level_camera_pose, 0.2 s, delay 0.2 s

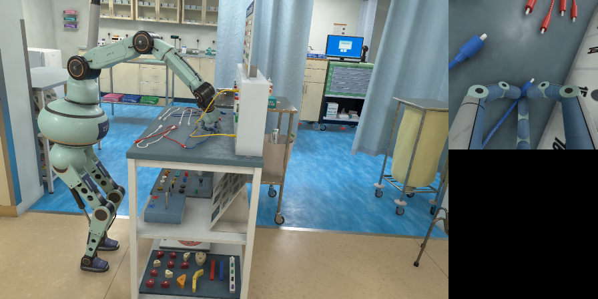R -16 469 1643, 22 82 53, 95 -29 6, 12, tips 0 -13 132, 13 8 132, -12 7 133. Base. Camera 1336, 2 33 94, 100 -7 0
R496617661522582553595471506012t500500500i500500500m500500500 B500500500

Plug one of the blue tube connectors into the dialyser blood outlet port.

R496617661522582553595471506000t500504499i495497498m506497498
